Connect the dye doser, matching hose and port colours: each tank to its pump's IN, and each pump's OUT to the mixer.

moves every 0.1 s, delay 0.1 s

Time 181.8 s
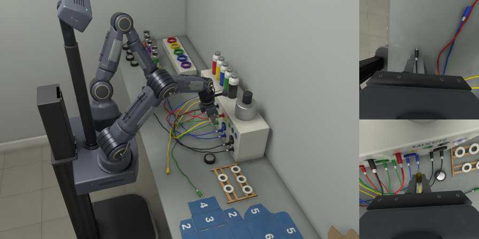C540 R544785585525597506523500403013e485692528 L458813657489597523591500542024e430685648

R514508504501494499500 L495506500
R511503502
R505501501500499500500 L499499499
R501500500
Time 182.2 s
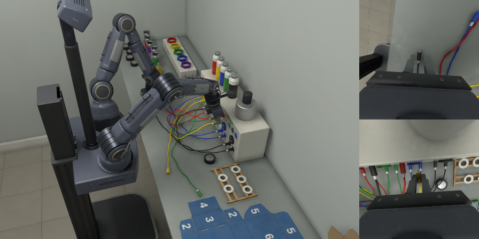C540 R549788587525596508529500404013e488695529 L456815657488597523589500545024e432686649

hold
hold
R505499501 L501510499501502500500
R510499503 L502521498501503500500
R513499503 L501523498500503500500
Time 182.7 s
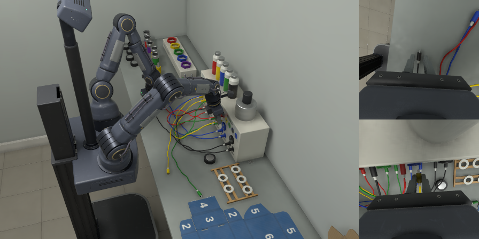C540 R550788587525596508529500404013e489696529 L457816657489597523590500544024e434687649

R512499503500500499500 L499518499500501500477
R511499502500501498500 L498509499
R513499504501500497500 L499503499
R517499504
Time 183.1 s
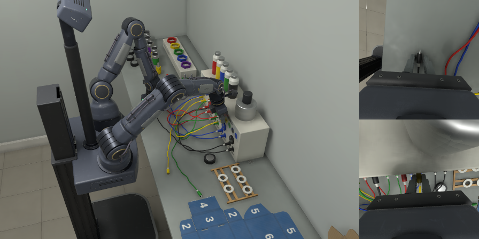C540 R554788588525597507528499404013e492699531 L457824656489596524591500542013e442692648

R520499505502500496500
R520499505
R514499504
R506499501502500497500
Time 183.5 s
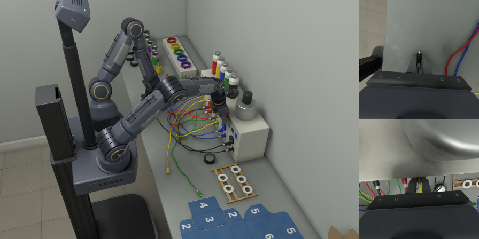C540 R555788589524597507529499404013e493700532 L456824656489596524591499542013e443692648

R498499499501500499500
R496499499
R496499499
hold
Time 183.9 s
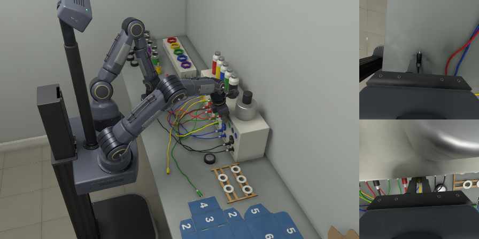C540 R555788589525597507529500404013e492699531 L457824656488596524591501542013e442692649

hold
R497499499500500500511
hold
hold
R496499499
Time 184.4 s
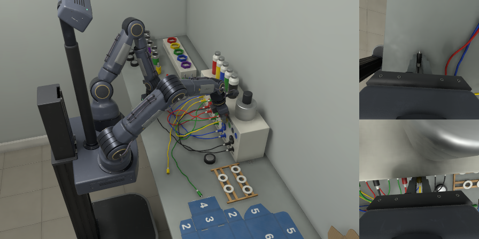C540 R555788589526596508529500404013e492699531 L457824656489596524591500542013e442692648

hold
hold
R496494498
R489485496500501500500
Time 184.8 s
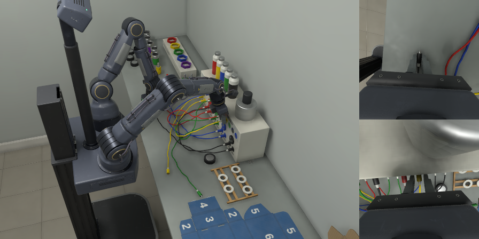C540 R554787588525596507529500404024e491698531 L457824656489596524591500542013e442692648

R483479495500506499500
R481478494500512499500
R482481491500516498500
R480485488500518498500
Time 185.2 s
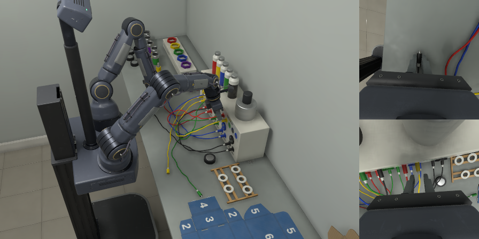C540 R548779586527596504517500401024e485692529 L457824656489596524591500542013e442692648

R478491485500518498500
R475497482500519498500
R473501479499519498500
R472504476499518498500
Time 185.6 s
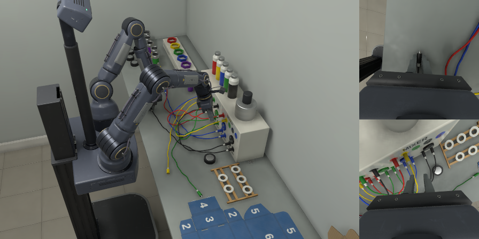C540 R538776579531595497490500401024e476685528 L457824656489596524591500542013e442692648

R470507474499518498500e483489493
R470508474499518498500e485491493
R469509474499518498500
R468509473499519498500
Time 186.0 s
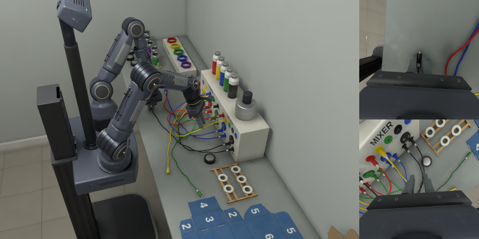C540 R526780569532594487464500407024e469680525 L457824656489596524591500542013e442692648

R468509473499519498500
R468509473499519498500
R469508473499518498500
R469509473498518499500
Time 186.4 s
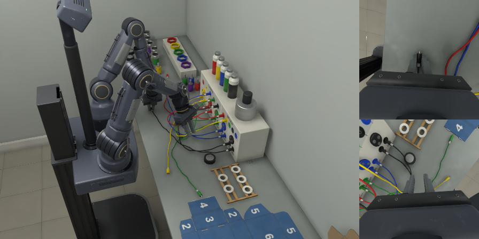C540 R513784557530593478440500420024e462677524 L457824656489596524591500542013e442692648

R468509473498518499500
R468509474498519499500
R469511475498519499500
R472514478498518499500
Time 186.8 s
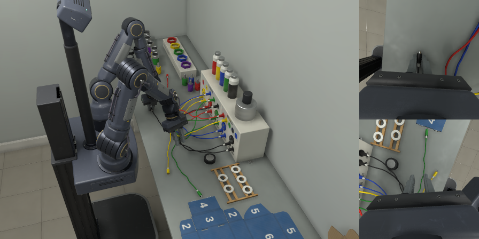C540 R500788546524592468420500439024e457675522 L457824656489596524591500542013e442692648

R476517481498518499500
R479520483498518499500
R483524486498518499500
R486528489498518499500
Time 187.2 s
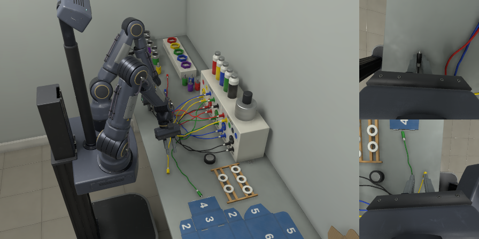C540 R489797537515590459406500466024e458677530 L457824656489596524591500542013e442692648

R489530492498518500500
R492531494498517500500
R495528497498514499500e515519535
R497521499499510499500e507516531
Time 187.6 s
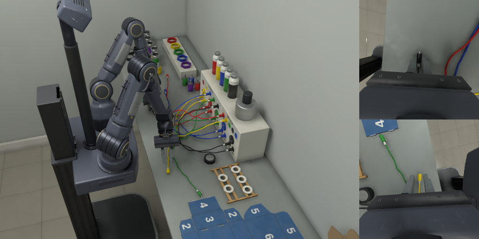C540 R486810535505588453401500490024e465684545 L457824656489596524591500542013e442692648

R499513500500506500500e502511521
hold
R499501499
hold
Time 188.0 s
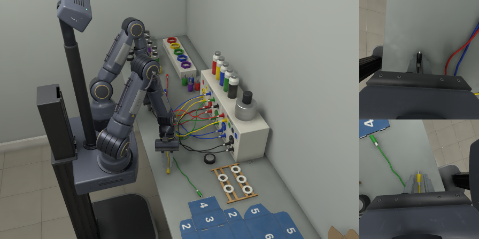C540 R486814535502588453400500495024e465687551 L457824656489596524591500542013e442692648

hold
R500510501500501500500e503509514
R501521502500502500500e505518527
R501523501e504521529
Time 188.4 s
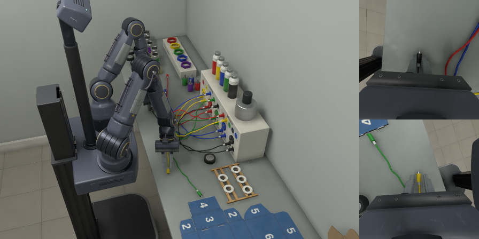C540 R486818535501588453400500497024e467691556 L457824656489596524591500542013e442692648

R500518500e501518523
R499509499
R499503500
hold
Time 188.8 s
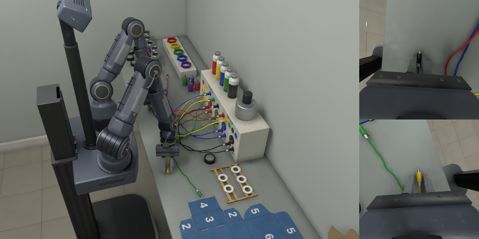C540 R486823535501588453400500497024e467695562 L457824656489596524591500542013e442692648

R499501500500500500476
hold
hold
R499501500501500500500
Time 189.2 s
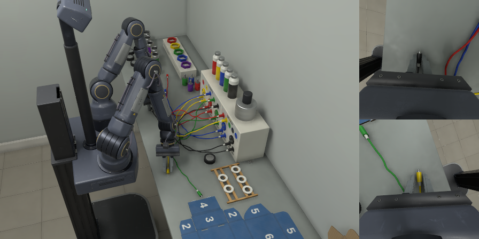C540 R487823536502588453400500497014e466696563 L457824656489596524591500542013e442692648

R498501499
hold
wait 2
R500489502500497500500
R502476505500493500500
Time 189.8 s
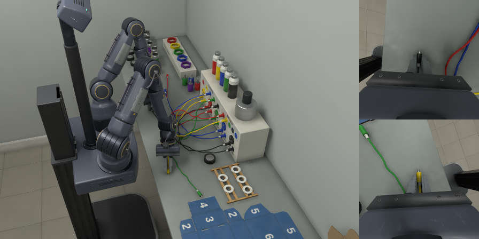C540 R487823536502588453400500496012e465694562 L457824656489596524591500542013e442692648

R504462508500488500500
R506453511500485500500
R507450514500483500500
R508450517499482500500
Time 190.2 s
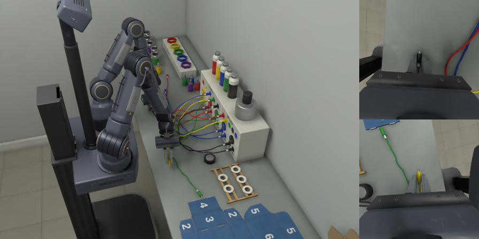C540 R488808539509588454402500481012e457684552 L457824656489596524591500542013e442692648

R509451519499482500500e481480460
R510452522500482500500
R512456526500481500500
R512461529499481500500
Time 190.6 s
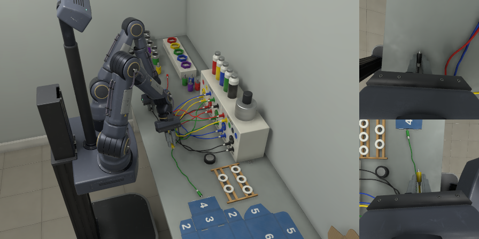C540 R492788547521589458410500456012e448675535 L457824656489596524591500542013e442692648

R514467533499481500500
R515473538500481500500
R517482543500482499500
R519489549500482499500
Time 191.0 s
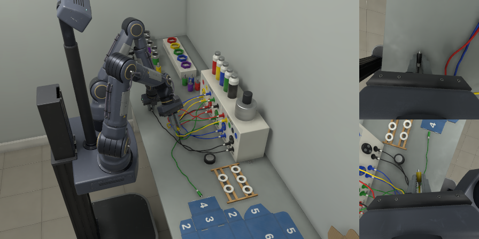C540 R499773564533588466429500430012e446674532 L457824656489596524591500542013e442692648

R519496550500483500500
R519499551501483500500
R519500551501483500500
R519500552501483500500
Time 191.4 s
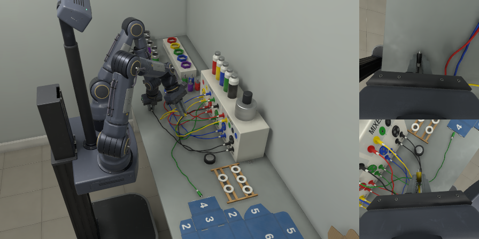C540 R506771583539588474445499416012e449677541 L457824656489596524591500542013e442692648

R519500551501484500500
R519500552501483499500
R519499551501483499500
R518499551500483500500
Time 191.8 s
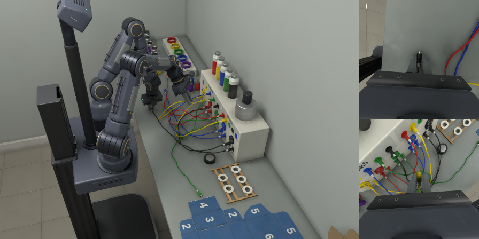C540 R514771606544588485468500405012e455684553 L457824656489596524591500542013e442692648

R518501552500483500500
R517504552501482500500
R515508552501482500500
R513513551501482499500
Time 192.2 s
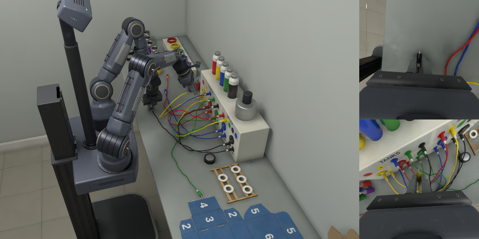C540 R523772631547588497496499400012e463698567 L457824656489596524591500542013e442692648

R507521547501482499500
R502527541501483500500
R500528533501486500500
R501523525501489500500
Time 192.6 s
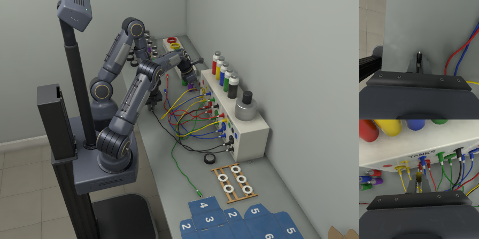C540 R525782651546588509521499402012e468711577 L457824656489596524591500542013e442692648

R504513515
R507505507501498500500
R505501502
hold
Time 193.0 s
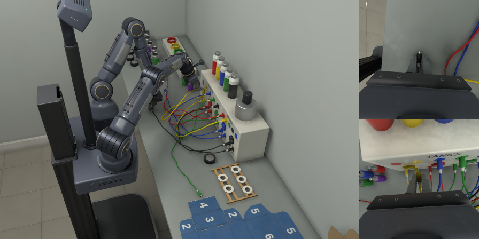C540 R527787657545588513528500404012e470717579 L457824656489596524591500542013e442692648

hold
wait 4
R499498498
hold
hold
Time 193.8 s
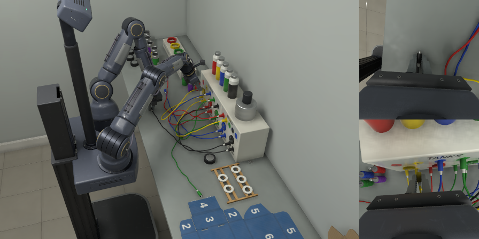C540 R528787657545588514528500404012e470717579 L457824656489596524591500542013e442692648

hold
R504499500500499499500
R509498501
R511498502
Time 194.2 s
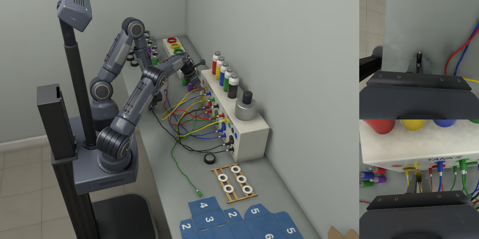C540 R529787657546588514529500404012e470718579 L457824656489596524591500542013e442692648

R511499503500500499500
R511500502500500498500
R512499502501500498500
R517499504502500497500
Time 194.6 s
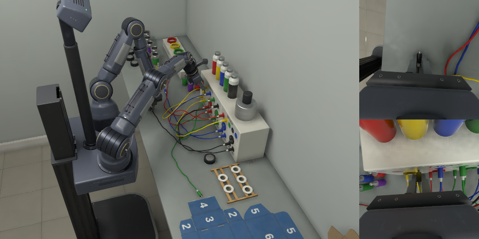C540 R532787658546588513529499404012e472723581 L457824656489596524591500542013e442692648

R520499504
R519499504
R517499504
R506498500502499497500
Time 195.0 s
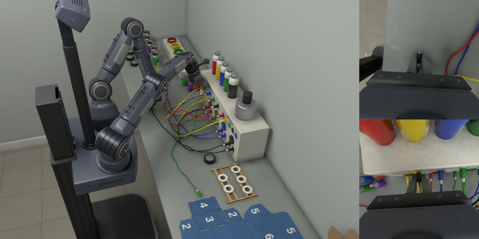C540 R534787659545588513528499404012e473727582 L456824656489596524591500542013e442692648

R497498498501499499500
R495498497
hold
hold
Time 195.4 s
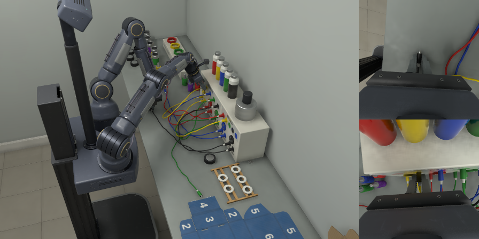C540 R534787659546588514529500404012e472723581 L457824656488597523591501542013e442692649

hold
R496498498500501501512
hold
hold
R496498497
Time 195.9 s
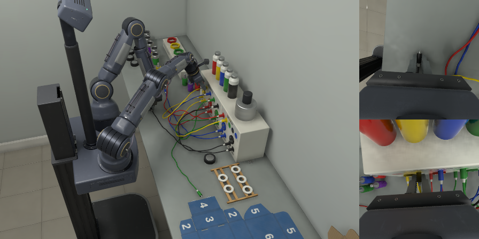C540 R534787659546588514529500404012e472723581 L457824656489596524591500542013e442692648

hold
hold
R498494498
R494482497
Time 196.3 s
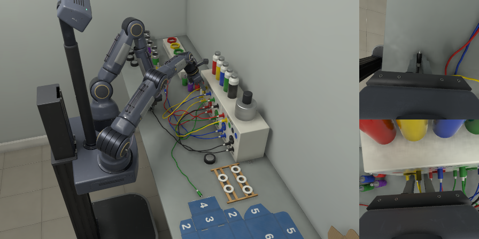C540 R533787658545588513529500404024e472722580 L457824656489596524591500542013e442692648

R492475487500501500500
R494481469500504501500
R498490454501507501500 L500494500500501500500
R500496445501509502500e501460466 L501482500500503500500
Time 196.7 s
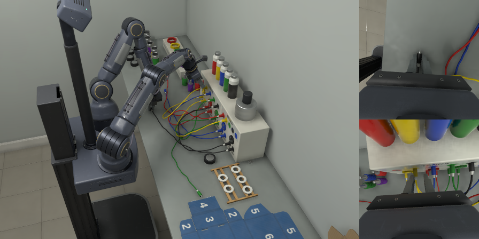C540 R531779650545588512525500403024e470707572 L457824656489596524591500542013e441691648

R500499443500510502500e501467466 L501468498500505500500
R499501442500511502500 L502456496500507500500
R500501442500510502500 L505450493500509501500
R500501443500510502500 L511451487500511500500
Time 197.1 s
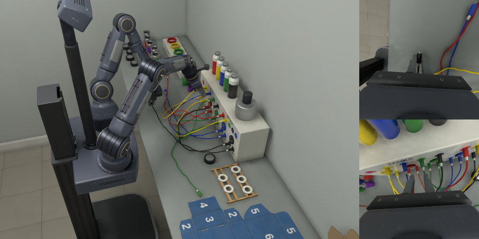C540 R531779626545589506510502401024e470694558 L458809656491597524594500534013e424682646

R501502441501511502500 L518453481500514500500
R500502442501510502500 L524458475500517500500
R501502442500510502500 L529466470500518500500
R501502442500511502500 L532472467500518500500
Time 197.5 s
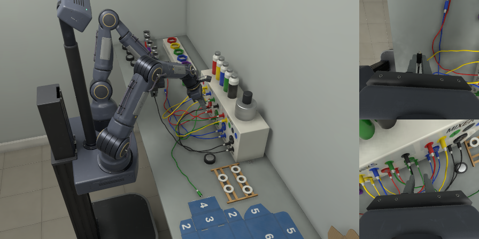C540 R532779605543590502497503400024e468687548 L465792649495597526599500516013e414678643

R501502444500511502500 L533479466500518500500
R500502443501510502500 L534484464500518499500
R500503442501510502500 L535488463500519499500
R500502442500511502500 L535491462500519500500e529506496
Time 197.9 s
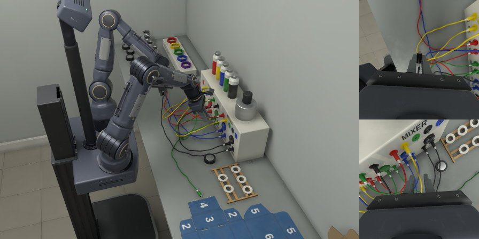C540 R533781581540592496482504402024e466681536 L479782635503597526599500490013e419678640

R500502443500511502500 L536494462500518500500
R501502443500511502500 L536496462500518500500
R500503444500511502500 L536498461500519499500
R500502444501511502500 L536500461500519499500
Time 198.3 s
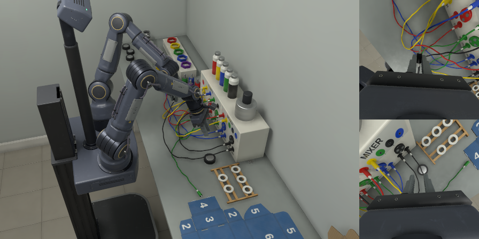C540 R533782554536593490465504407024e464678521 L497780617510597524592501460013e435682636

R500502444501510502500 L537501460500519499500
R500502444500510502500 L537501461500518500500
R500502445500511502500 L537501462500518500500
R500502444500511502500 L537502461499518499500e532520485
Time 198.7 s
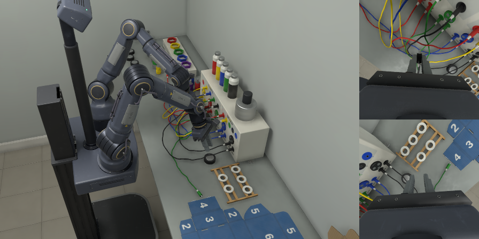C540 R534783533532594487452504412024e463677513 L511780602515596521579501439013e446686631

R500502445500510502500 L536502461499518499500e531522484
R499502445501510501500 L537502462500518499500e530523481
R500502445501510501500 L537502462500518499500
R500502445500510502500 L537503462500518499500
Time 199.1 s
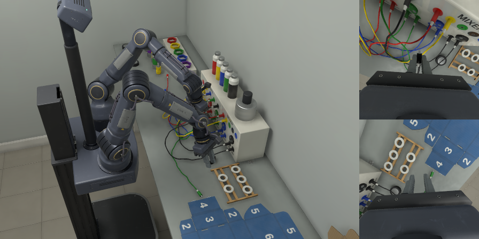C540 R535784509527595483439504421024e461677504 L528781586521597516560501420013e460695623

R500502445500511502500 L538504463500517499500
R499502445500511502500 L538506464500517500500
R499502445500510502500 L533509474500514500500
R500502446500509501500 L526512489499509499500
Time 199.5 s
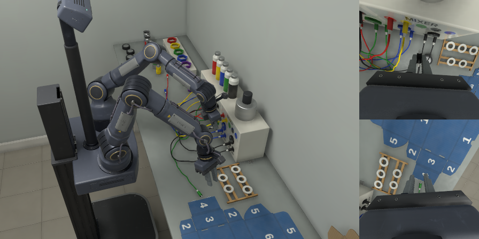C540 R535786485521596480427502431024e463678498 L544783569524597511537501407013e471708611

R500502446501510501500 L520511500
R499501450501509501500 L514506504499502499500
R499501458500507501500 L508502504
R499501468500506501500
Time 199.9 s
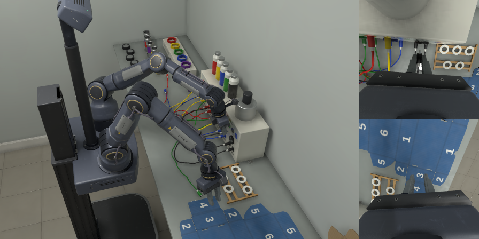C540 R536787462516596479419501442024e467682494 L554788567525597508529500404013e476716607

R499500482
hold
R499499500
hold
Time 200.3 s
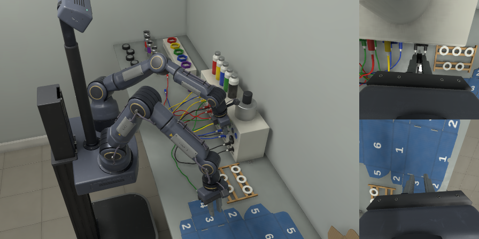C540 R536788452514597479416500446024e470684491 L555788567525596507529500404013e476717607

L499499500
hold
hold
hold
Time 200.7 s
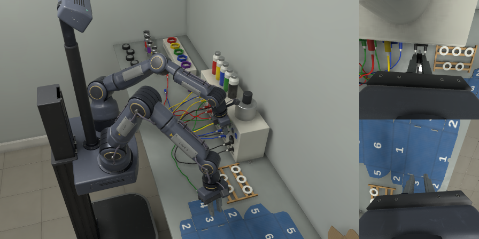C540 R536788452514597478416500446024e470684491 L555788567525596507529500404013e476717607

hold
R499498502 L499499502
hold
R498499502
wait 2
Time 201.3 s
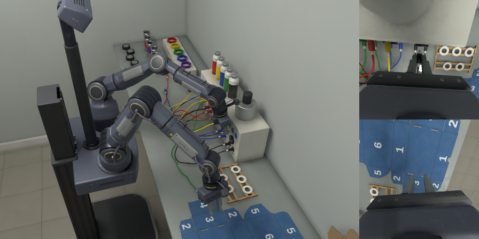C540 R536788453514597478416500446024e470684491 L555788568525596507529500404013e476717607

L503499502
L508499504
L510499504
L511498504501499499500
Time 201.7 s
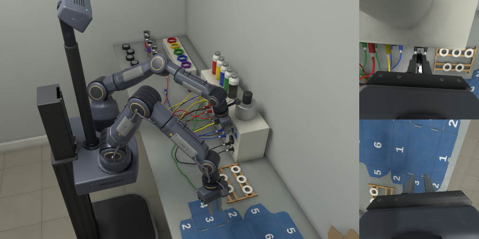C540 R536788453514597478416500446024e470684491 L557788568525597507529500404013e477718606

L510499504
L512499505501500497500
R500499501 L516499506
L519499507500500495500
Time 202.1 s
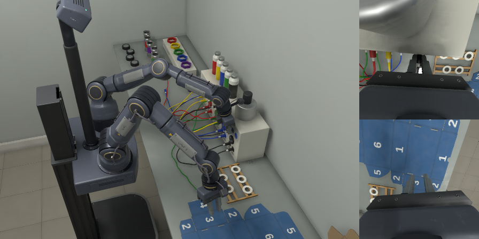C540 R535788453514597478416501446024e470684491 L560788569524597509529501404013e478722604

L518499507
L513499506
L505499503500500497500
L497499501499500499500
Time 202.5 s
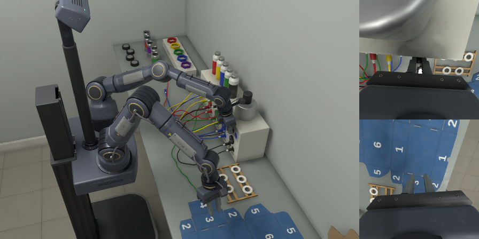C540 R535787453515597478416501446024e470684492 L561788569524597508529501404013e479724603

L495499500
hold
hold
hold
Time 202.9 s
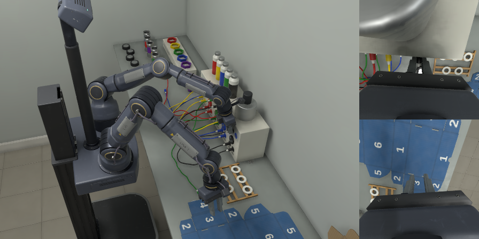C540 R536788453514597478416500446024e470684492 L561788569525596508529500404013e478721605

L496499500500500501511
hold
hold
hold
